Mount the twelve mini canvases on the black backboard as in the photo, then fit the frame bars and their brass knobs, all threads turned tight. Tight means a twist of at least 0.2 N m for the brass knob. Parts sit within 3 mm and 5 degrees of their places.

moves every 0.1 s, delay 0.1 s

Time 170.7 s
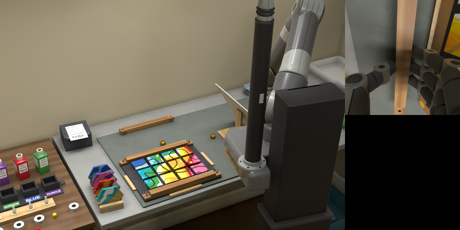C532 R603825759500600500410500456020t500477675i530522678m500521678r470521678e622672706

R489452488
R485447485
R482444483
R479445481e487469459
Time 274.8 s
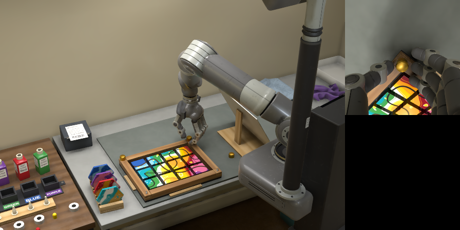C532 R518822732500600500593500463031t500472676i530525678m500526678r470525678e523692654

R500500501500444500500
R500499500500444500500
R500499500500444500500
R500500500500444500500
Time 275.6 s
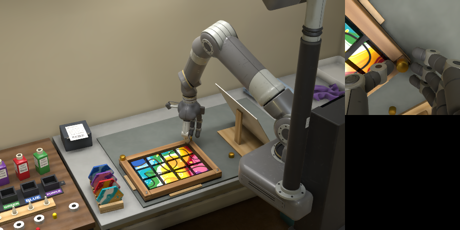C532 R517822732500600501519499598031t500472676i530526678m500526678r470526678e540681667

R500499500499444500500
R500500500500444500500e516497512
R500500500500444500500
R499500499500444500500
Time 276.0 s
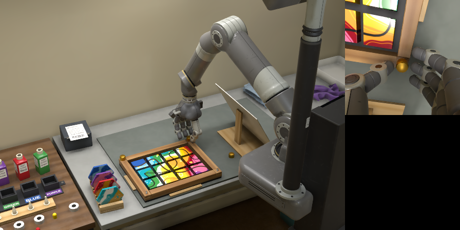C532 R517822732500600500437500577031t500472676i530526678m500526678r470526678e548679673

R500500500500444500500
R500500500500444500500
R500500499500444500500
R501500499500444500500
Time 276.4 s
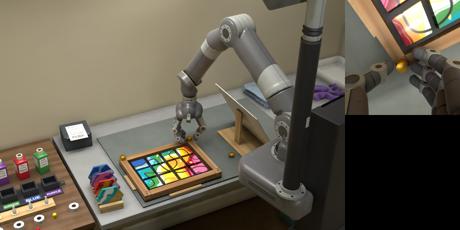C532 R517822732500600500400500501031t500472676i530526678m500526678r470526678e557679679

R501500500500444500500
R500500500500445500500
R500500499500445500500
R500500499500444499500
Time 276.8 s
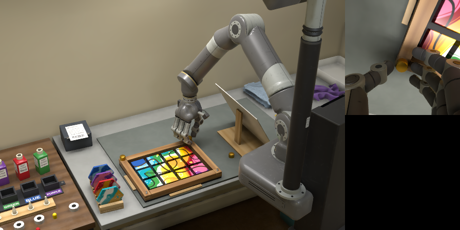C532 R517822732500600501435500424031t500472676i530526678m500526678r470526678e565680684

R500500500500445500500
R500500500499449500500
R501500500500456500500
R500500500500467500500
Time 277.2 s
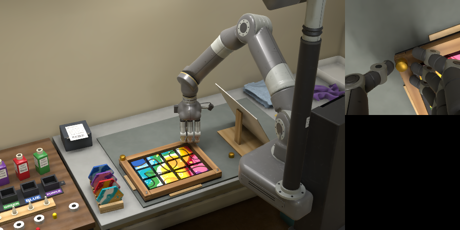C532 R517822732500600500514500401031t500472676i530526678m500526678r470526678e572683689

R500500500500483500500
hold
hold
R500500500500502500500t500502500i500498500m500498500r500498500
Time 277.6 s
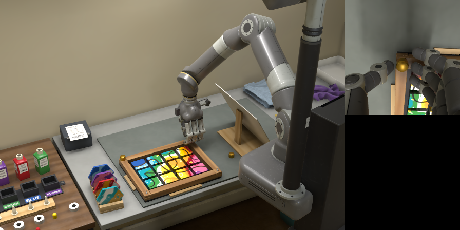C532 R517822732500600500544500410031t500472676i530526678m500526678r470526678e575684690

R500500500500504500500t500505500i500495500m500495500r500494500
R499500501500508500500t500505500i500494500m500495500
R499500501500513500500t500505500i500494500m500495500r500494500
R500500501500524500500t500505500i500495500m500498500r500495500
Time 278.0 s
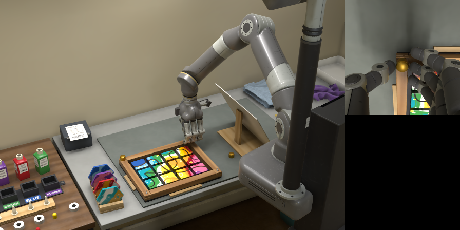C532 R517822732500600500538500407024t500475676i530522678m500522678r470522678e574684690

R500500501500535500500t500503499i500498499m500497499r500498499
R501500501500544500500t500510496i500496498m500493497r500496498e485495491
R502500500500550500500t500516493i500493497m500489496r500493497
R501499500500554500500t500517493i500493497m500488496r500493497
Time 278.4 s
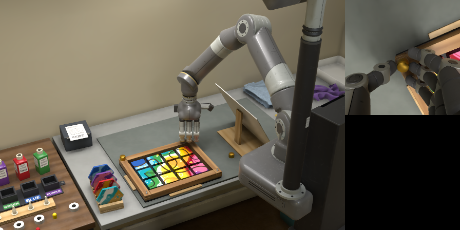C532 R517822732500600500487500401021t500478676i530517677m500522679r470517677e570682688

R501499499500556500500i500494498m500487496r500494498
R500499498500556500500t500516494i500496499m500485496r500496499
R500499498500556500500m500484495
R499500498500556500500
